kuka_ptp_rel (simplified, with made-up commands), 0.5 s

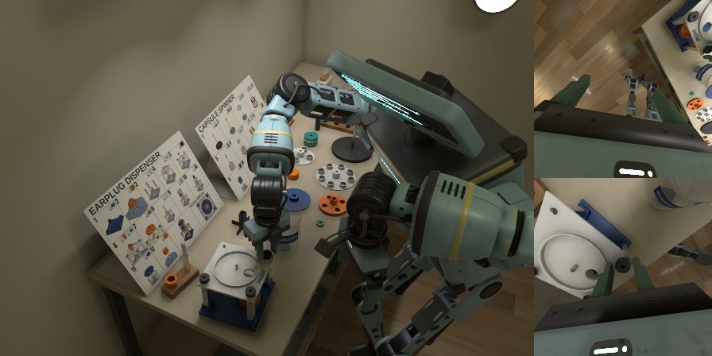R joints 139 5 -116 85 -64 70 140, 500 11 155, -1 0 -100, -94 -34 0, 34. L joints 11 134 35 113 134 -84 41, 398 291 356, 0 -1 -100, 0 -100 1, 110. Torso joints 409. Base. Camera 699 774 1048, -19 -75 -63, -97 24 1

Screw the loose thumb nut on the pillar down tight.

R: PTP_REL {A1 -4.53, A2 1.83, A3 6.01, A4 0.04, A5 -5.84, A6 4.51, A7 -55.49}
L: PTP_REL {A1 -0.07, A2 -0.06, A3 -0.07, A4 0.09, A5 -0.08, A6 0.09, A7 0.01}
